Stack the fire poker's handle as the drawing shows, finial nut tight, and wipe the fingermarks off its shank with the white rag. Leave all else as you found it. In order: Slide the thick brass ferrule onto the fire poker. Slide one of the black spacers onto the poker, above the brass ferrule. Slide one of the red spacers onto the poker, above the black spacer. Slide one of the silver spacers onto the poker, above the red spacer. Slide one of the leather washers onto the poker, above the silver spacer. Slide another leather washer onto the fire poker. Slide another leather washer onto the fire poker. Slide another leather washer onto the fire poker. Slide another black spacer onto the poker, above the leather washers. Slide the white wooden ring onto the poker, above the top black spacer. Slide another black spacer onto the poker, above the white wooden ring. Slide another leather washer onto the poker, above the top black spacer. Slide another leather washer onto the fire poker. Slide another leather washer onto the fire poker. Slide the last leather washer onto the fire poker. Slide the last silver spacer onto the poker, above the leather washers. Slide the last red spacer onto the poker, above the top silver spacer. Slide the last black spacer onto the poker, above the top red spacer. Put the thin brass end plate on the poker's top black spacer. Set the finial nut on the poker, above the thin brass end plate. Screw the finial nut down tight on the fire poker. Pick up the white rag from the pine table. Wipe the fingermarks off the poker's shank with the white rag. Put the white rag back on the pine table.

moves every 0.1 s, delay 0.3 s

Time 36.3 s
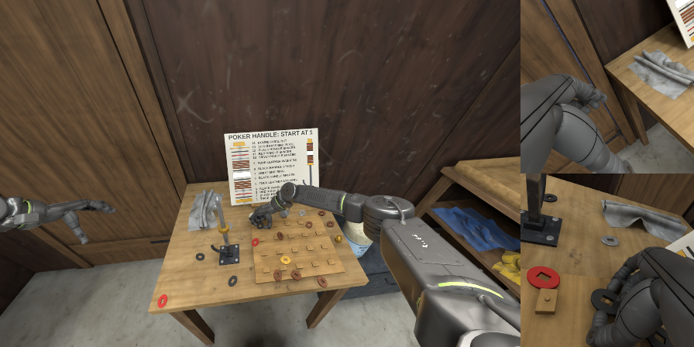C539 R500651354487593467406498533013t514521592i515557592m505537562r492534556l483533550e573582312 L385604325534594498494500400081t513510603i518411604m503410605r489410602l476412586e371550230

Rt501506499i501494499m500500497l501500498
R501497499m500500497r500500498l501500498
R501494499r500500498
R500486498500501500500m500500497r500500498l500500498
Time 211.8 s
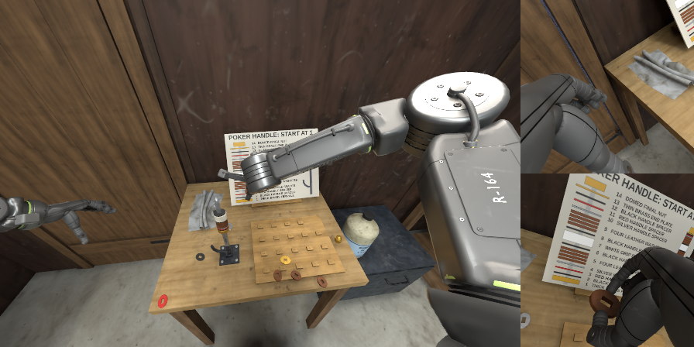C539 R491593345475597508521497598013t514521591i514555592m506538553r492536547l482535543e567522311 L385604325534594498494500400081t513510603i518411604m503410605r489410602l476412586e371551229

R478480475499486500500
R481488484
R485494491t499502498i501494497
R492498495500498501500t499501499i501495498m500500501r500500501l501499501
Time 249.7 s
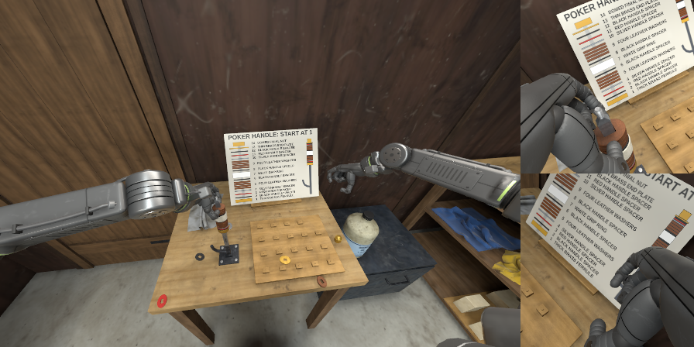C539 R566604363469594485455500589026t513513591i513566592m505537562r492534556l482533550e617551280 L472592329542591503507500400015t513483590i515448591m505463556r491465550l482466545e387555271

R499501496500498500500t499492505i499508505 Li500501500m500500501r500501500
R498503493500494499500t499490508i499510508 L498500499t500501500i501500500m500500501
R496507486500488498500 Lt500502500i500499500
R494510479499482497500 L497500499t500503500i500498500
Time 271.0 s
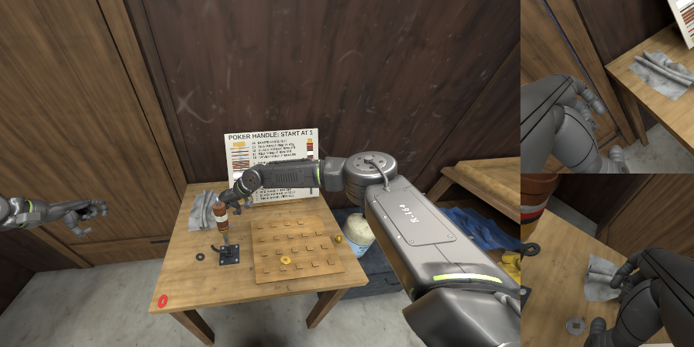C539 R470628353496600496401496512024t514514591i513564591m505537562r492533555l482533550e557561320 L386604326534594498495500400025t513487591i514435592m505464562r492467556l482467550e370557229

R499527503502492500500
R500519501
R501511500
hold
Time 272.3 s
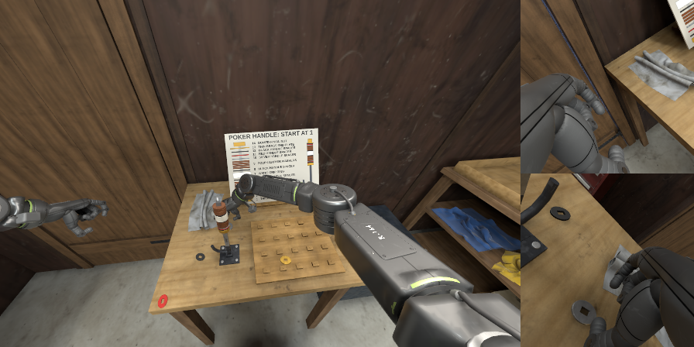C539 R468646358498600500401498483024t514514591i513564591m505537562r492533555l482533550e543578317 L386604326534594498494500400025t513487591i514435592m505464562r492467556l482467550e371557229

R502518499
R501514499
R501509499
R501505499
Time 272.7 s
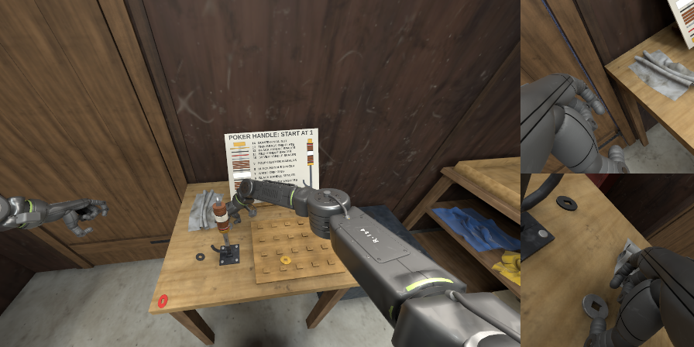C539 R468652358498600500401498483024t514514591i513564591m505537562r492533555l482533550e541581315 L386604326534594498494500400025t513487591i514435592m505464562r492467556l482467550e371557229

hold
hold
hold
Rt500502500i500497500
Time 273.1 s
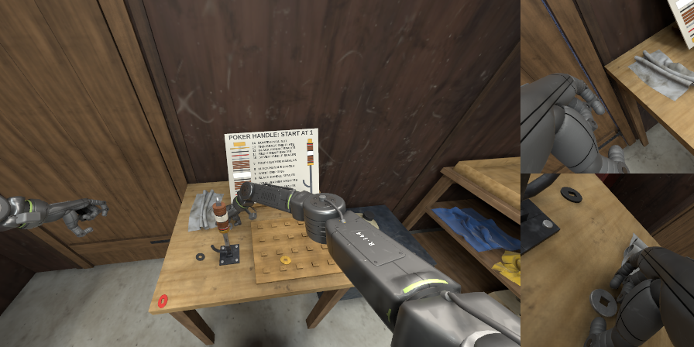C539 R468655358498600500401498483024t514514590i513564591m505537562r492533555l482533550e538583314 L386604326534594498494500400025t513487591i514435592m505464562r492467556l482467550e371557229

Rt501504500i501495500
hold
Rt500503500i500495500
Rt500502500i500495500
Rt500502500
Rt500503500i500496500
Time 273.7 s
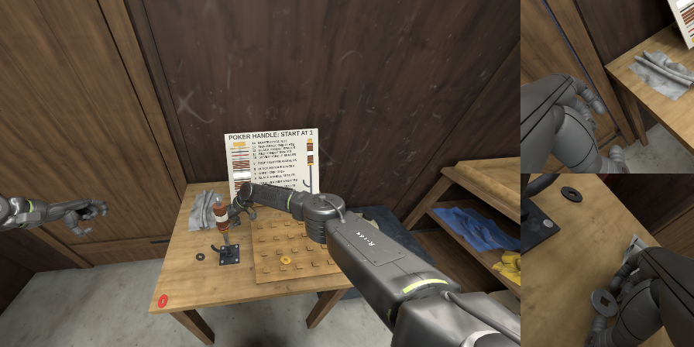C539 R468655358498600500401498483019t514517590i514560591m505537562r492533555l482533550e538584314 L386604326534594498494500400025t513487591i514435592m505464562r492467556l482467550e371557229

Rt501504501i501496501
Rt500502500i500499500
Ri500498499l500500499
R501500499t500503499i500497498m500500497r500500498l501500498
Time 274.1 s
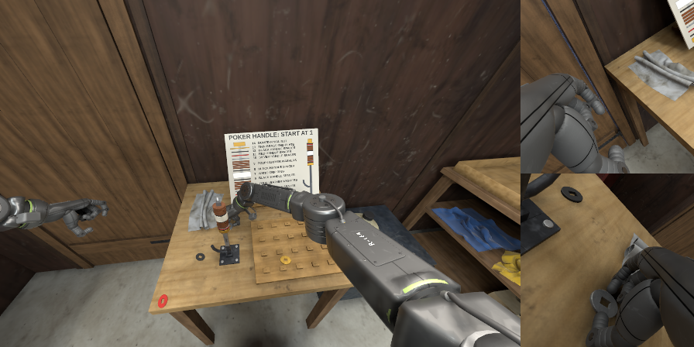C539 R468655358498600500401498483013t514520590i515555591m505537562r492533555l482533550e538584314 L386604326534594498494500400025t513487591i514435592m505464562r492467556l482467550e371557229

R501496499t501504499i501496499
R501492498r500500497l501500498
R501487498t500503499m500500497l500500498
R502485498
R504483499i500495498m500500497r500500498l500500498
R506483498
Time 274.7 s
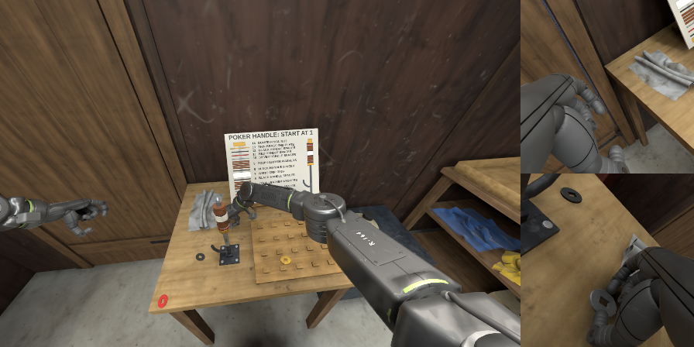C539 R468655358498600500401498483012t515522591i515555592m505537559r492533553l483533548e539583314 L386604326534594498494500400025t513487591i514435592m505464562r492467556l482467550e371557229

R513485495t499501499i500496498r499501499l500501499
R521487492i501497499
R531491489m500500501e538489505
R539494487t500501499r500501500
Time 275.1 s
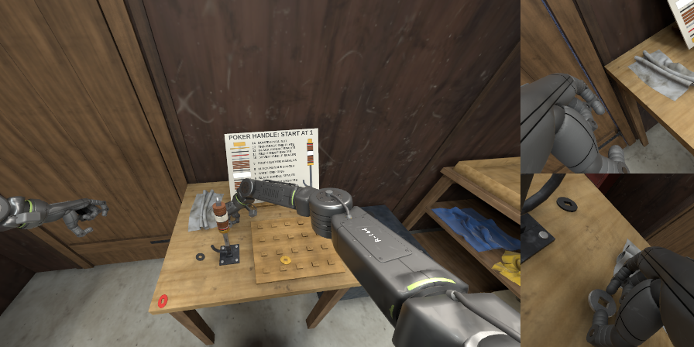C539 R469650357498600500401498483012t514522591i514555592m505537556r492533551l482533546e542580316 L386604326534594498494500400025t513487591i514435592m505464562r492467556l482467550e371557229

R543496485
R545498484
R546498484t500502499i500496498
R546498485t500503499i500494498
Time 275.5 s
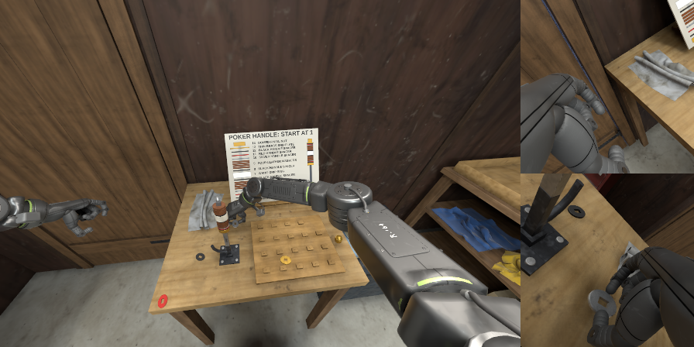C539 R476646355498600501401498483012t514522591i515555592m505537556r491534550l482534545e554577317 L386604326534594498494500400025t513487591i514435592m505464562r492467556l482467550e371557229

R542499486m500500499r500501499e538492491
R535500488l500500499e529495492
R526500491t500504498i501495498
R517501494r500500499
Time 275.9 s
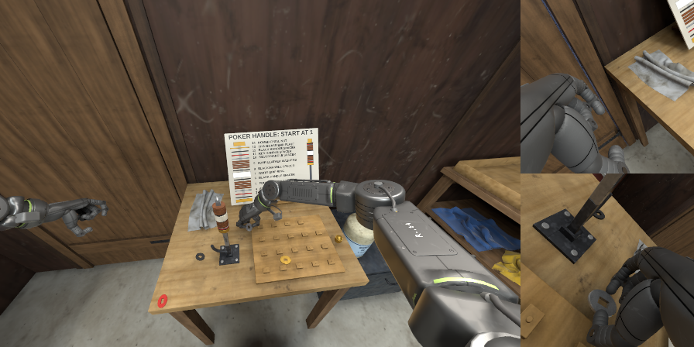C539 R490646350497600501401498483012t514522591i514555592m505537556r492535550l482534545e570574316 L386604326535594498494500400025t513487591i514435592m505464562r492467556l482467550e370557229

Rt500502498i501496498
Rm500500501r500500501l500500501
hold
Rt499502499
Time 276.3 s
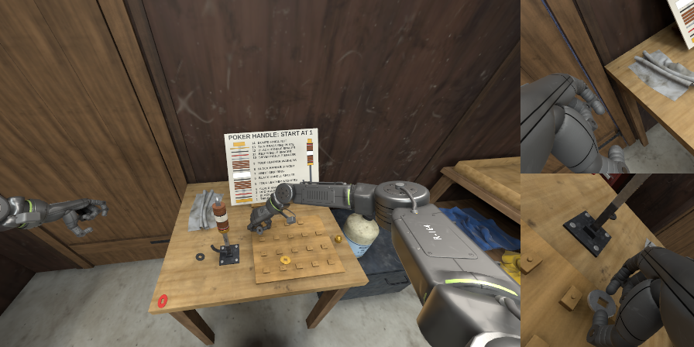C539 R500646347497600500401498483012t514522591i514555592m505537556r492535549l482534545e578573313 L385604326534594498494500400025t513487591i514435592m505464562r492467556l482467550e370557229

hold
hold
R501500497
R502501495499500500500
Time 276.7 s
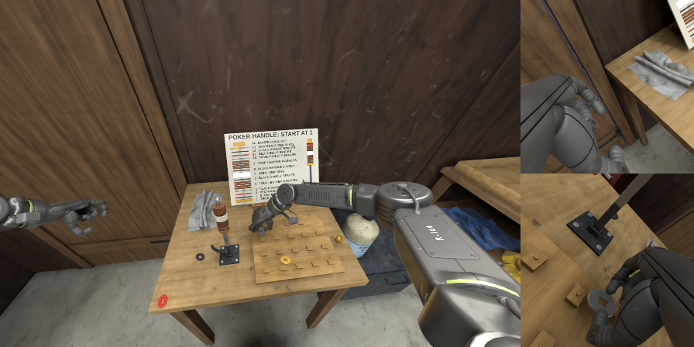C539 R500646347498600500401498483012t515522591i515555592m505537556r492535550l482534545e579573313 L385604326534594498494500400025t513487591i514435592m505464562r492467556l482467550e370557229

R502503491497500500500
R503505488496500500500
R503506486496500500500
R503506487496500500500
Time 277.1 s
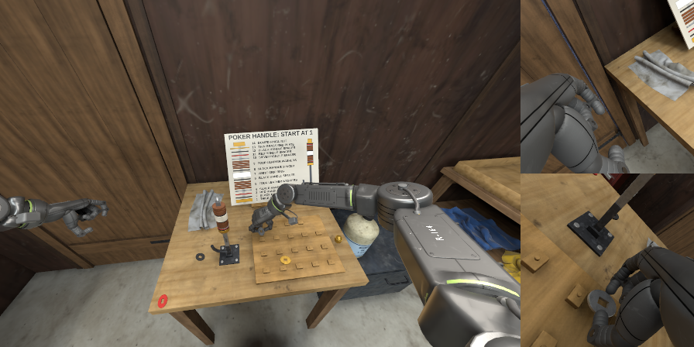C539 R501647346498600500401498483012t514522591i515555592m505537556r492535550l482534546e579573313 L385604326534594498494500400025t513487591i514435592m505464562r492467556l482467550e370557229

R502506490
R502505494
R501504497
R501503499
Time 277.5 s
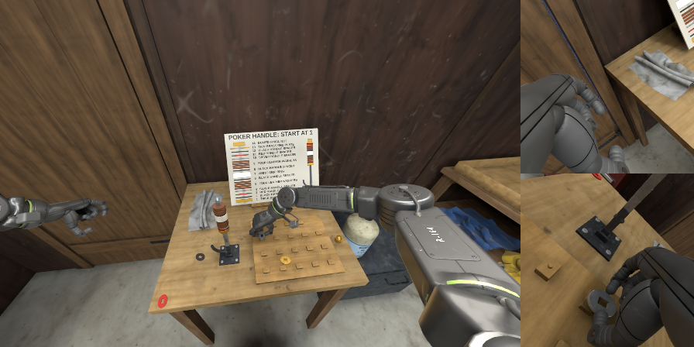C539 R501648342498600495401497483012t514522591i515555592m505537556r492535550l482534546e580574312 L385604326534594498494500400025t513487591i514435592m505464562r492467556l482467550e370557229

hold
hold
hold
Rt500501499i500498499
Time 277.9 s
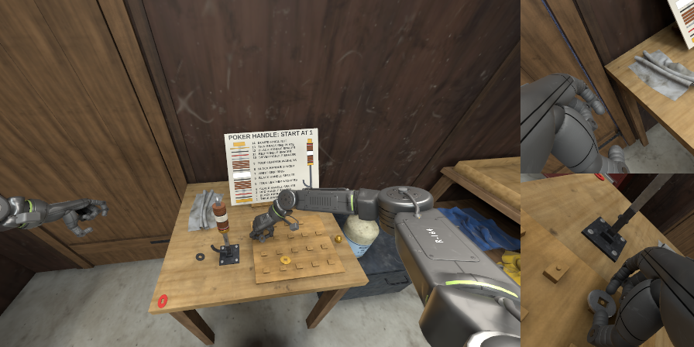C539 R501650341498600494401497483012t514522591i515555592m505537556r492535550l482534546e580575312 L385604326534594498494500400025t513487591i514435592m505464562r492467556l482467550e370557229

Rt500500501i500499500
Rt500499500i500501500
Rt500498500i500502500
Rt500497500i500503500
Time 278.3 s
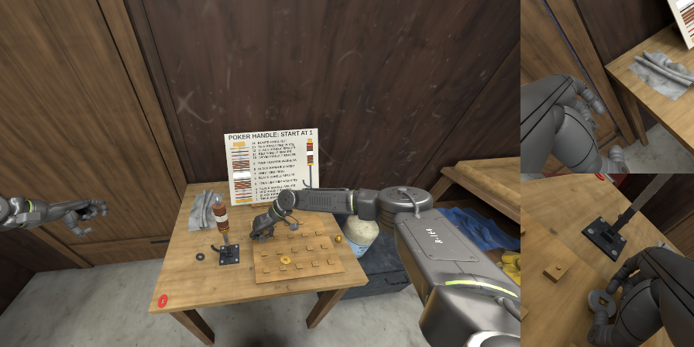C539 R501650341498600494401497483012t514522591i515555592m505537556r492535550l482534546e580576312 L385604326534594498494500400025t513487591i514435592m505464562r492467556l482467550e370557229

Rt500496500i500503500
Ri499505500m500500502r500500502l500500501
Rm500500504r500498503
Rm500500504l500500502
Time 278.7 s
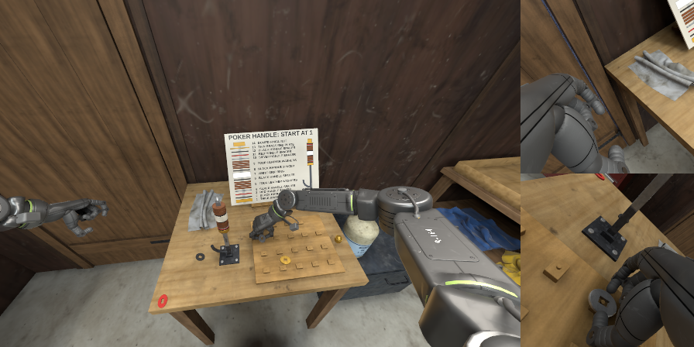C539 R501650341498600494401497483015t514520591i515557592m505537556r492535550l482534546e580576312 L385604326534594498494500400025t513487591i514435592m505464562r492467556l482467550e370557229

Rm500500503r500499503
R501500499497499499500m500500502
R501502499492497498500l501499503
R500504498487494496500m500500501r500500501
